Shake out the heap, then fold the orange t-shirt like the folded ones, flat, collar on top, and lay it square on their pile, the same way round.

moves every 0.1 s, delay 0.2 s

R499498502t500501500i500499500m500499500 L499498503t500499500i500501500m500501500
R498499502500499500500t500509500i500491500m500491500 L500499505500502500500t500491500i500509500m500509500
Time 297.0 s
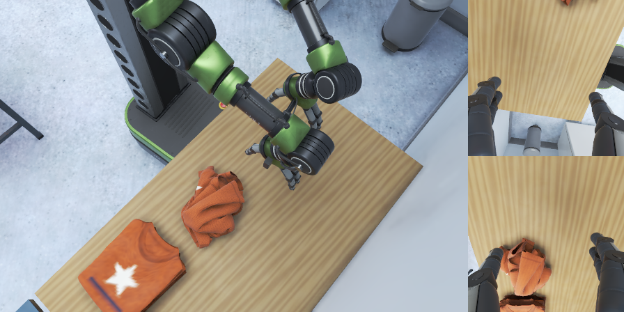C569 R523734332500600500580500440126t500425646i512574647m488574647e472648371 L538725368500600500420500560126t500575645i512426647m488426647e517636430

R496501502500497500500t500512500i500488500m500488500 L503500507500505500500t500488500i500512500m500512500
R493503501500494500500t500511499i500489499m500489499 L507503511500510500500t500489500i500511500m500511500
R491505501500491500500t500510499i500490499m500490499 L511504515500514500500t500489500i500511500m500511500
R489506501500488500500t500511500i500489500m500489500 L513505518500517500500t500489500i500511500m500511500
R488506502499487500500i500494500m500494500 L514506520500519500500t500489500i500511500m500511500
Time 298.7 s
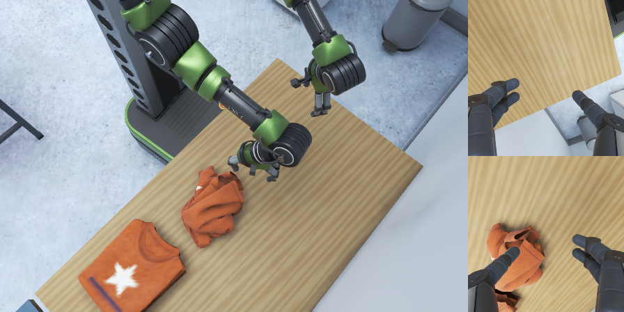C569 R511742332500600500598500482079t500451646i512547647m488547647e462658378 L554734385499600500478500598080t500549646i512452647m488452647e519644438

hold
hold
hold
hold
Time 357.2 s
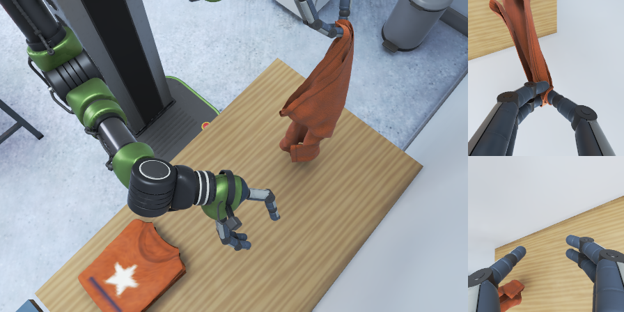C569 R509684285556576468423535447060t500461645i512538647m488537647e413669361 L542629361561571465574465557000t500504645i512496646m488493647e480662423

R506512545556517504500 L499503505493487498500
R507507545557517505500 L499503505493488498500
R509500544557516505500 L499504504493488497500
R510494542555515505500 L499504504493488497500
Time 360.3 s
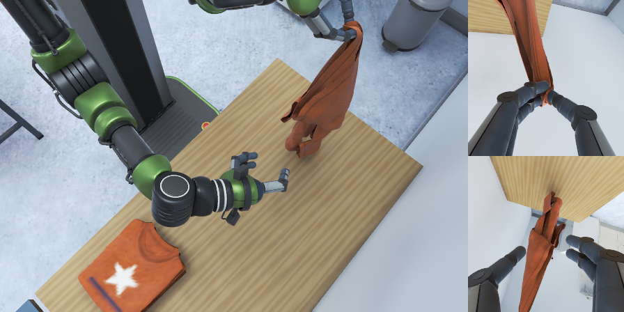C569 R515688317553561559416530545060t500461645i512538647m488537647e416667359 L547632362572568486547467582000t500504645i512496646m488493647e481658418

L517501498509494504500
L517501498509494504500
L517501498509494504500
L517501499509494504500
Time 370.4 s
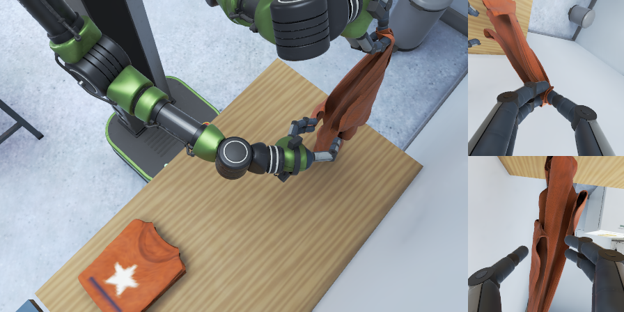C569 R550699341572537559431526568051t500467645i512535647m488535647e426666367 L562634360564575517538450578000t500504645i512496646m488493648e492645406

R515504510t500504499i500497499m500497499
R515504510t500513497i500491498m500491498
R515503510t500503499i500497499m500496499
R512503509t500497501i500500501m500501500
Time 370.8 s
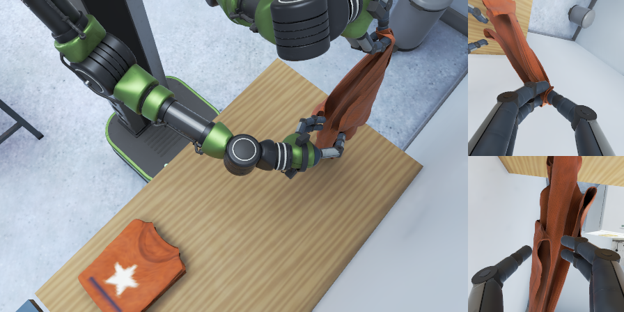C569 R554700343572537559431526568043t500470645i512530647m488530647e430665366 L562634360564575517538450578000t500504645i512496646m488493648e492645406

R510502507
R506501505m500503501
hold
hold
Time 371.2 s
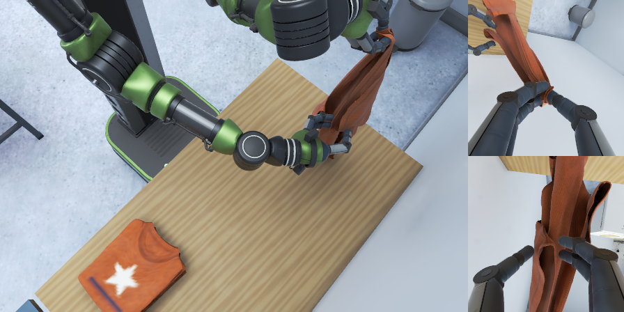C569 R559701346572537559431526568038t500473645i512527647m488527646e434663366 L562634360564575517538450578000t500504645i512496646m488493648e492645406

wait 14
Ri500499500m500499500
Rt500505500i500494500m500495500
R500498502m500495500
R500497502i500494500m500495500
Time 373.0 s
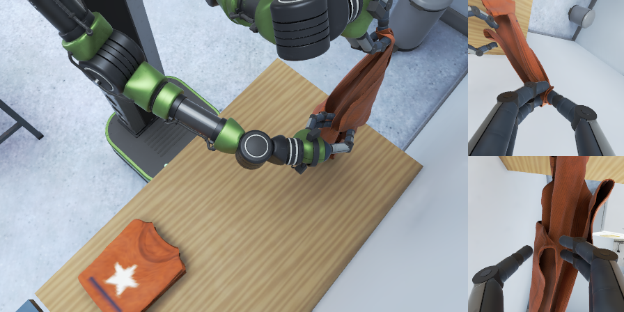C569 R560701346572537559431526568040t500471645i512528647m488528647e434662366 L562634360564575517538450578000t500504645i512496646m488493648e492645406

Rt500505500i500494500m500495500
R500497502i500494500m500495500
Rt500504500i500494500m500495500
R500498502t500504500i500494500m500495500
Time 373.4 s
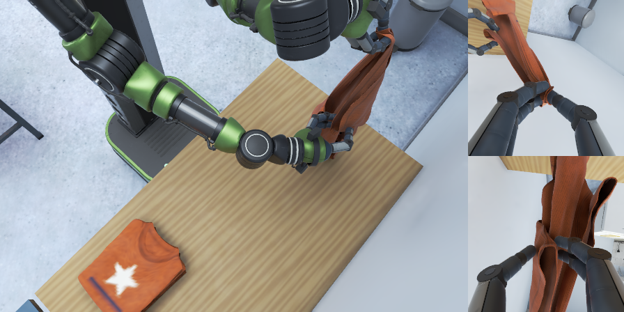C569 R561701347572537559431526568026t500478645i512520647m488522647e434662366 L562634360564575517538450578000t500504645i512496646m488493648e492645406

Rt500504500i500494500m500495500
Rt500504500i500494500m500495500
Rt500504500i500494500m500495500
Rt500504500i500494500m500495500
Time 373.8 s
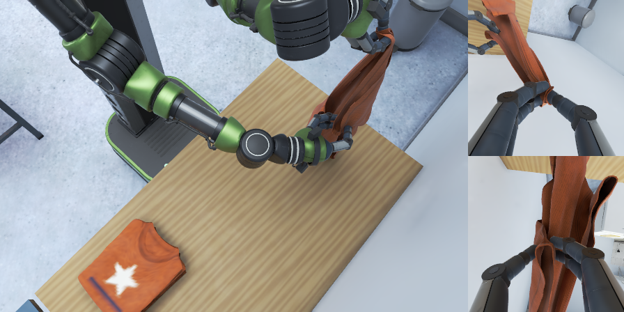C569 R561701347572537559431526568015t500483645i512513647m488516647e435662366 L562634360564575517538450578000t500504645i512496646m488493648e492645406

Rt500504500i500494500m500495500
Rt500504501i500494500m500494500
Rt500505500i500494499m500494499
Rt500505500i500494500m500494500
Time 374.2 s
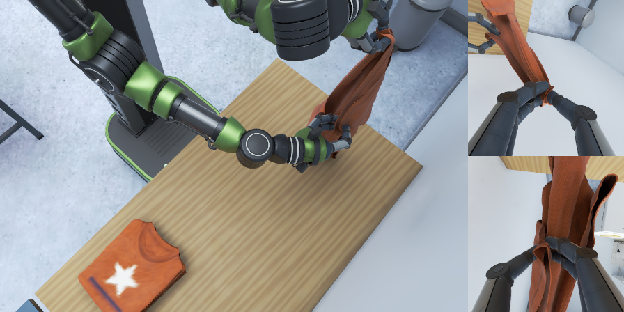C569 R561701347572537559431526568004t500487645i512506647m488510647e435662366 L562634360564575517538450578000t500504645i512496646m488493648e492645406

Rt500506500m500495500
Rt500506499i500496499m500495500
Rt500508496i500492496m500494497
Rt500521489i500482491m500484492
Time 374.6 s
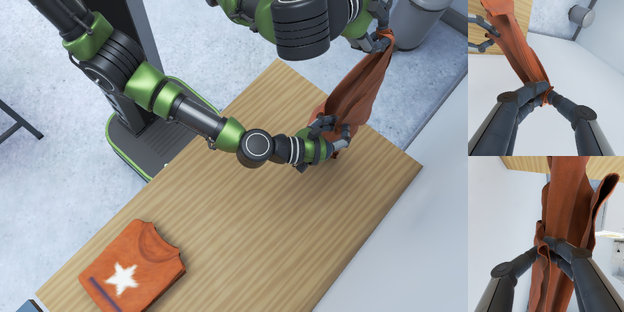C569 R561701347572537559431526568000t500490647i512504649m488505648e435662366 L562634360564575517538450578000t500504645i512496646m488493648e492645406

Rt500531480i500473484m500476486
Rt500534477i500471482m500473484
Rt500534477i500472482
Rm500474484
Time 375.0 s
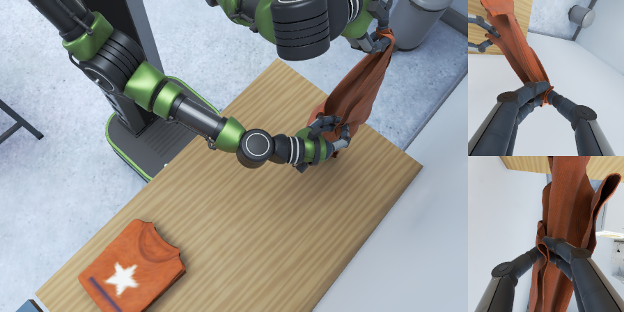C569 R561701347572537559431526568000t500492646i512502648m488504647e435662366 L562634360564575517538450578000t500504645i512496646m488493648e492645406

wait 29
R498497498497500500500 L498500502500501501500
R497495494494500501500 L497500503499503501500
R495491488491500503500 L495501505499506502500
R494489484488499504500 L493501506498507502500
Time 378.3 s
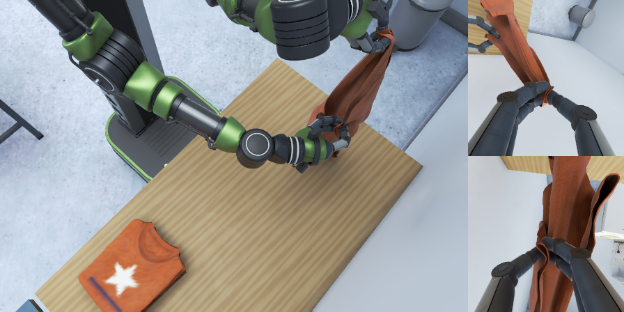C569 R561701346572538559431527567000t500492645i512501647m488503646e435662366 L562634360564575517539450577000t500504645i512496646m488493648e492645406

R493487481486499505500 L491501507498508502500
R493486480485498505500 L491501507498509503500
R494484479484498505500 L491501507498509503500
R494484477484497505500 L492501507498509502500
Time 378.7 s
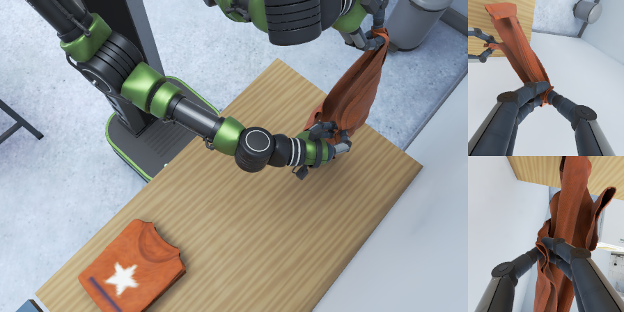C569 R559698341569549553429533562000t500492645i512501647m488503646e433663365 L559634362563577510546453575000t500504645i512496646m488493648e491648409

R494483476485497505500 L492501507498509502500
R494482475485497505500 L492502507498509502500
R494480475485497506500 L492501507498509502500
R494479474485497506500 L491502507498509501500
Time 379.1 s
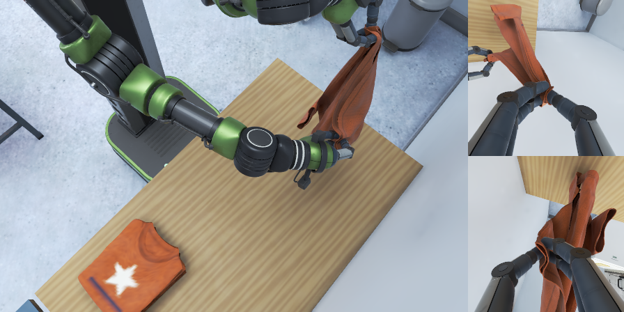C569 R557693332565561546425539554000t500492645i512501647m488503646e434662363 L557635363561579502555456571000t500504645i512496646m488493648e489652413

R494477474485497506500 L491501507498510501500
R494476476485496506500 L492502507498510501500
R494474477485496506500 L492501507498510501500
R495471477485496506500 L492502508498509501500
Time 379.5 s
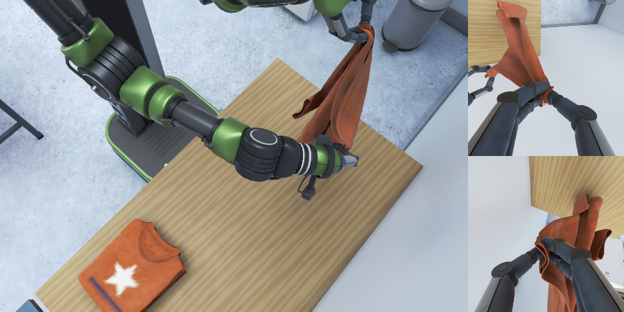C569 R555686323559572536421542544000t500492645i512501647m488503646e436660360 L554636365559580493564458565000t500504645i512496646m488493648e487656417

R495468478486496506500 L492502508498509500500
R494467480486496507500 L492502507498509500500
R493466483486496507500 L492502507497509500500
R493466486486496507500 L491502507497509500500
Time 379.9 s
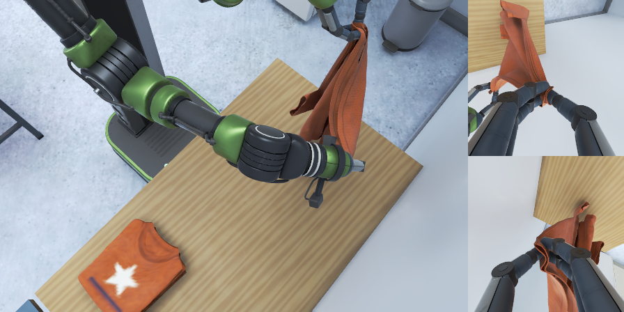C569 R554679316553581527416543534000t500492645i512501647m488503646e439656356 L552637366558581486570460559000t500504645i512496647m488493648e485659422

R493465489486495507500 L492502507497510500500
R494464491486495508500 L492501507498510500500
R494464492486495508500 L492501507498509499500
R494464493486495508500 L491502507497509499500
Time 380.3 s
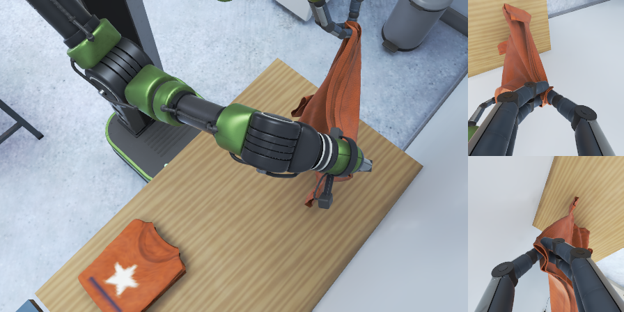C569 R551666310544589515411540522000t500492645i512501647m488503646e443653353 L549638368555580476577462552000t500504645i512496647m488493648e484663427

R494466494487495508500 L491502507497509499500
R494467496487495508500 L492502507497509499500
R494468497487495509500 L492502507497509498500
R494470499487495509500 L492502507497510498500
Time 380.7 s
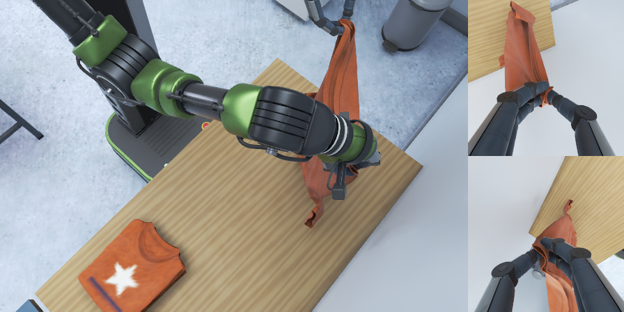C569 R549656307536593504407535512000t500492645i512500646m488503646e448648351 L547638370554579469581463545000t500504645i512496647m488493648e482666432

R494470500487495509500 L491502507497510498500
R493472501488495509500 L491502507497509498500
R494476501490495508500 L493501506497507498500
R495482502492496507500 L494501505498506498500
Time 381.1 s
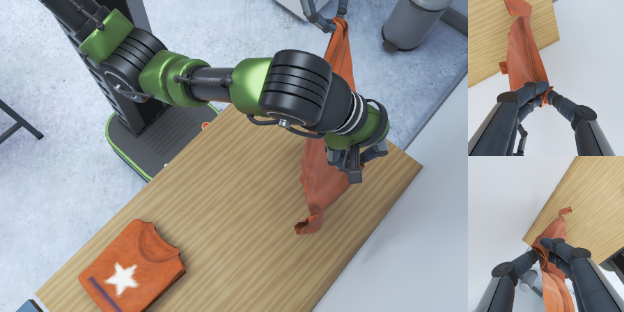C569 R547645306526596490403526500000t500492645i512500646m488503646e453643350 L544639372551576460585462536000t500504645i512496647m488493648e480669439

R496489502
hold
hold
R499498500
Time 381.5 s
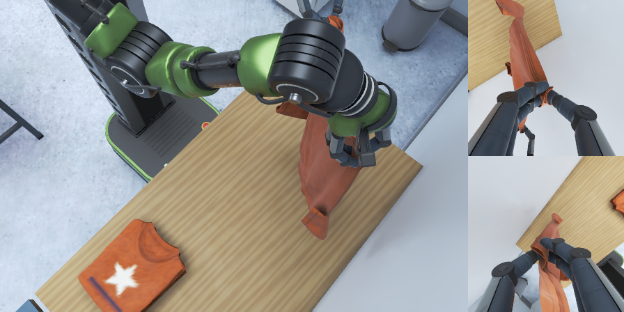C569 R546640306519597483402518494000t500492645i512500646m488503646e457639351 L543640373549574455587462532000t500504645i512496647m488493648e478671444

hold
hold
hold
hold
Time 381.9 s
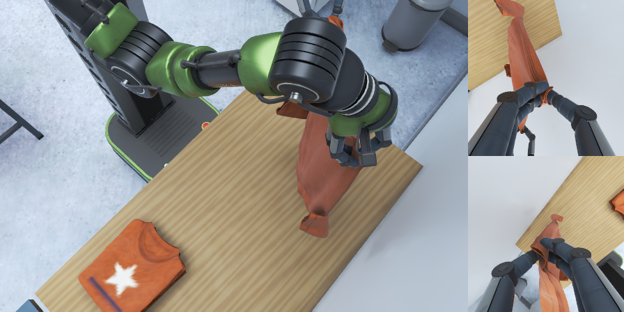C569 R546640306519597483402518494000t500492645i512500646m488503646e457639351 L543640373549574455587462532000t500504645i512496647m488493648e478671444

hold
hold
hold
hold
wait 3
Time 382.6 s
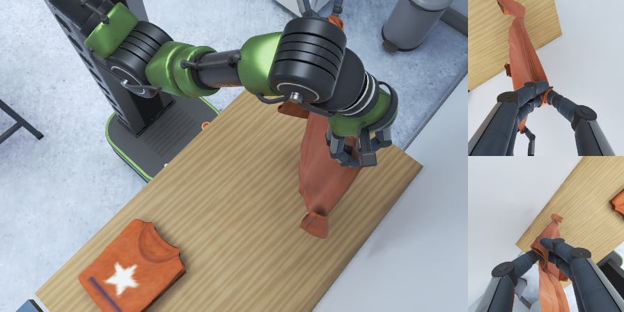C569 R546640306519597483402518494000t500492645i512500646m488503646e457639350 L543640373549574455587462532000t500504645i512496647m488493648e478671444

hold
hold
hold
hold
hold
hold
hold
hold
hold
hold
hold
hold
hold
hold
hold
Li500526484
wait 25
R511492500 L511492504
R522485498 L523485507
R532479499 L533479507
R528484500 L529485505
R491518500 L491518501
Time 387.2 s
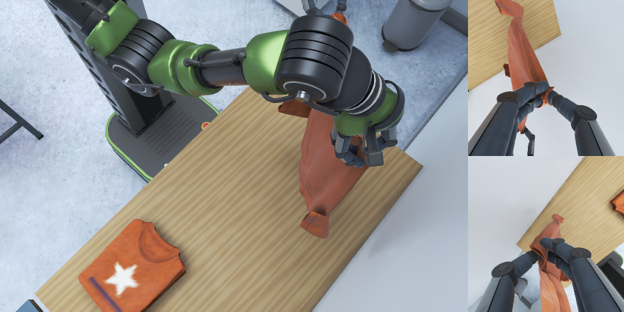C569 R548638305519597483402518494000t500492645i512500646m488503646e459636350 L545638374549574455587461532000t500504645i512496647m488493648e480670443

R451551498 L450552499
R442554499 L442553499
R465525500 L465525500
R517476502 L518476502
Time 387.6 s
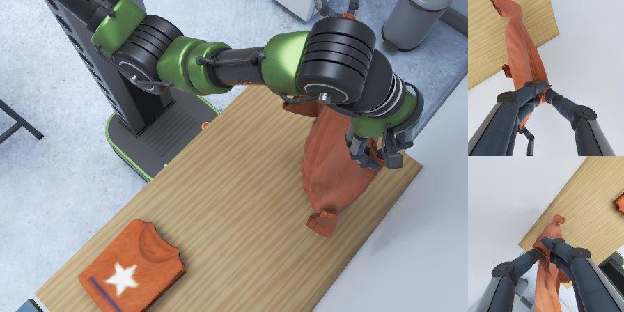C569 R550642304518597483402517494000t500492645i512500646m488503646e458637350 L547642374549575455587462532000t500504645i512496647m488493648e478671446

R560443503 L560443503
R563444503 L564445504
R534471503 L536472504
R479520501 L479521502
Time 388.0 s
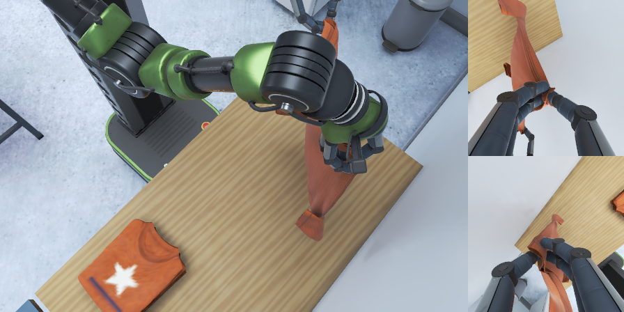C569 R544643305520596483402519494000t500492645i512500646m488503646e458637350 L541644374550574455586461532000t500504645i512496647m488493648e478671446

R435553500 L435554500
R432553500 L432552500
R461525500 L462524500
R519478501 L519478501
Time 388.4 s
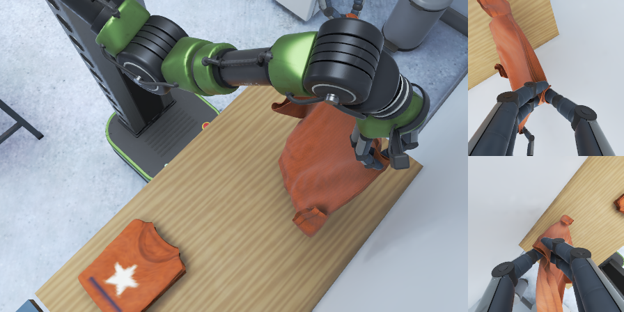C569 R551642304518597482402517494000t500492645i512500646m488503646e458637350 L548642374549575455587462532000t500504645i512496647m488493648e479671446

R563445502 L564445501
R566445503 L566446503
R535472503 L536471504
R478520502 L477520502
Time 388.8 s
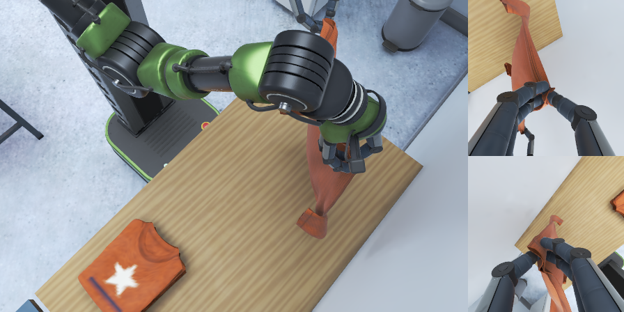C569 R547640305520596483402519494000t500492645i512500646m488503646e458637350 L544641374550574455586461532000t500504645i512495647m488493648e478671446

R433552500 L433553500
R430552500 L431552500
R457527500 L458527500
R496493500 L497492500
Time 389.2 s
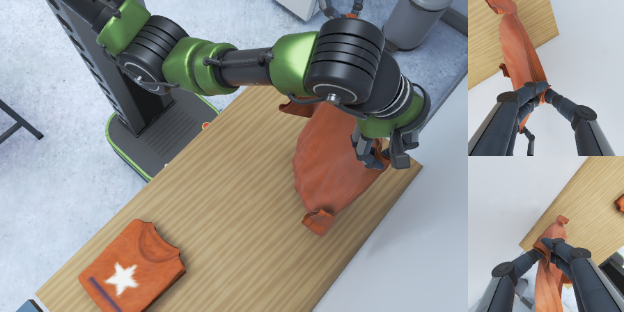C569 R551642305518597482402517494000t500492645i512500646m488503646e458637350 L548642374549575455587462532000t500504645i512495647m488493648e479671446

R521472499500500501500 L522471499
R524471500 L525471500
R514481502 L515481502
hold
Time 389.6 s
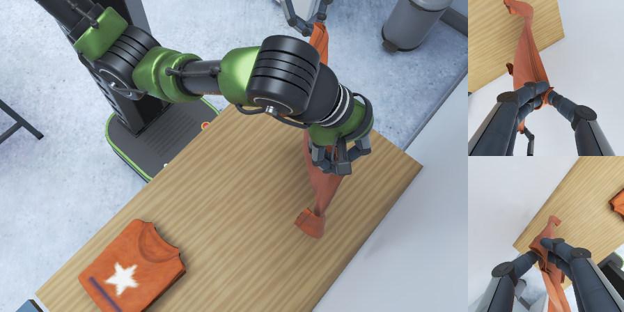C569 R541644304520596482402519494000t500492645i512500646m488503646e454642351 L539644374550574455586461532000t500504645i512495647m488493648e475672449

hold
hold
hold
hold
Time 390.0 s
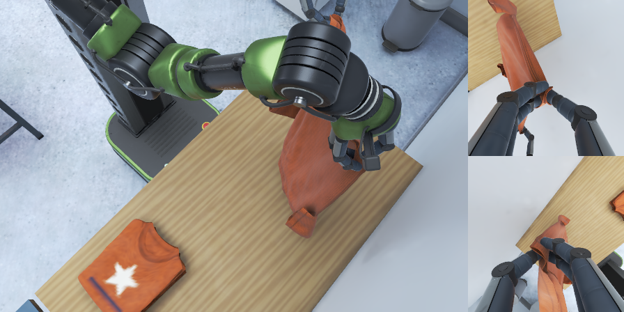C569 R546640305519597482402518494000t500492645i512500646m488503646e457639350 L543640374549575455587462532000t500504645i512495647m488493648e478671445

hold
R503501499 L503501499
R502501499 L502501499
hold
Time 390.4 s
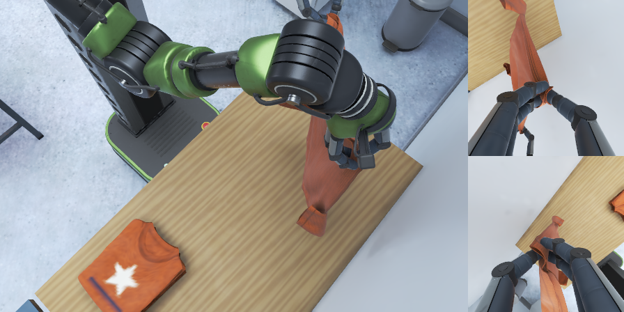C569 R545640305519597482402518494000t500492645i512500646m488503646e457639350 L543640374550574455587461532000t500504645i512495647m488493648e478671445

hold
hold
hold
hold
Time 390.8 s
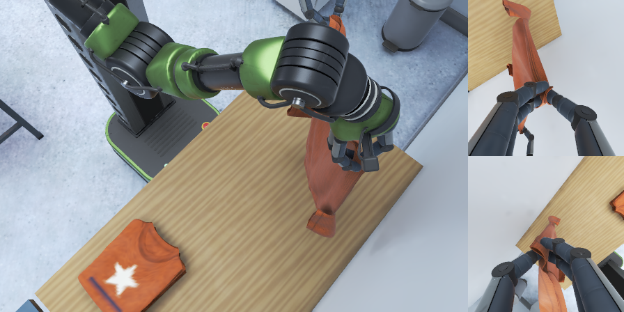C569 R546640304519597482402518494000t500492645i512500646m488503646e457638350 L543640374550574455587462532000t500504645i512495647m488493648e478671445

hold
hold
hold
hold
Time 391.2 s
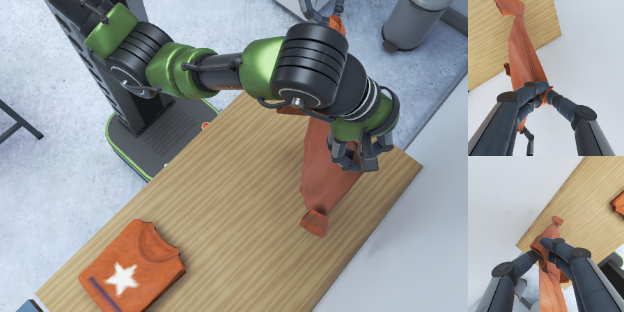C569 R546640304519597482402518494000t500492645i512500646m488503646e457638350 L544640374549574455587462532000t500504645i512495647m488493648e478671445

hold
hold
hold
hold
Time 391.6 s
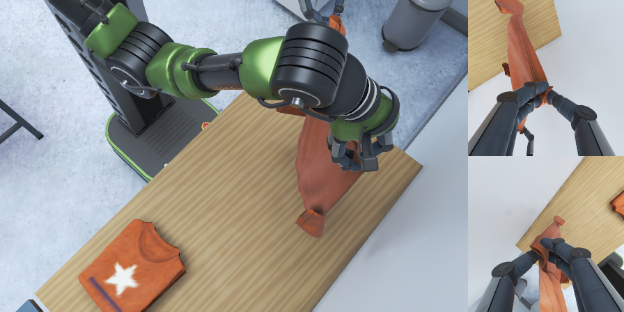C569 R546640304519597482402518494000t500492645i512500646m488503646e457638350 L543640374550574455587462532000t500504645i512495647m488493648e478671445

hold
hold
hold
hold
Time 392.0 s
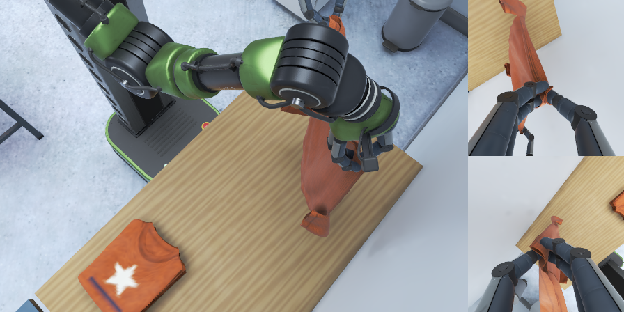C569 R546640304519597482402518494000t500492645i512500646m488503646e457638350 L544640374549574455587462532000t500504645i512495647m488493648e478671445

hold
hold
hold
hold
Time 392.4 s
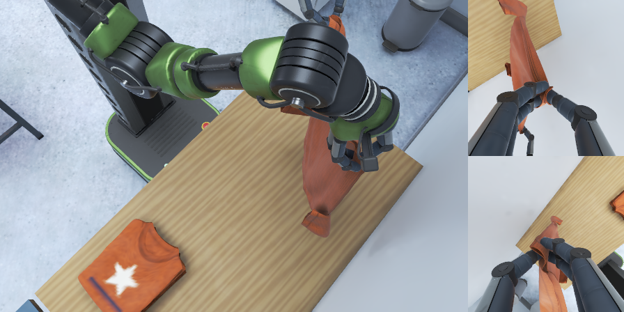C569 R546640304519597482402518494000t500492645i512500646m488503646e457638350 L543640374550574455587462532000t500504645i512495647m488493648e478671445

hold
hold
hold
hold
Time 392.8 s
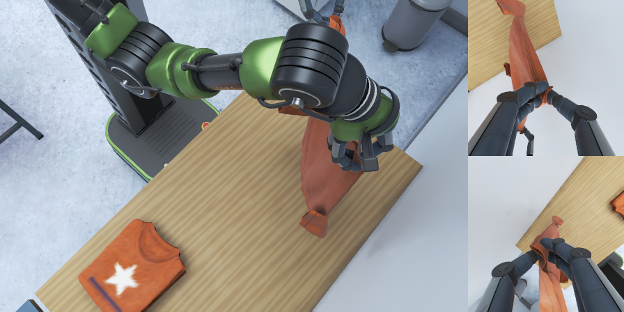C569 R546640304519597482402518494000t500492645i512500646m488503646e457638350 L543640374549574455587462532000t500504645i512495647m488493648e478671445

hold
hold
hold
hold
hold
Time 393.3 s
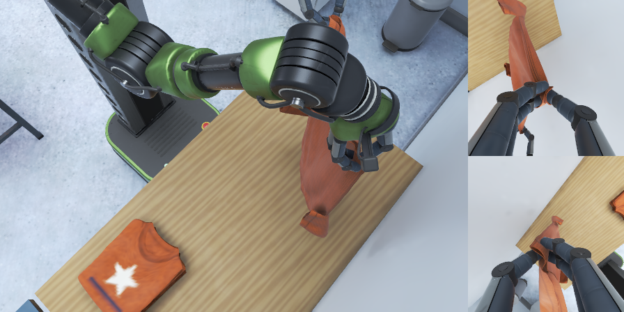C569 R546640304519597482402518494000t500492645i512500646m488503646e457638350 L543640374549574455587462532000t500504645i512495647m488493648e478671445

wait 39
R502500500500498500500 L496501500498499500500
R506502500499495501500 L492503499497497500500
R511505500499491502500 L486506498495495501500
R515507501499488503500 L483507497493494501500
R517508502499486504500 L480508496492494501500
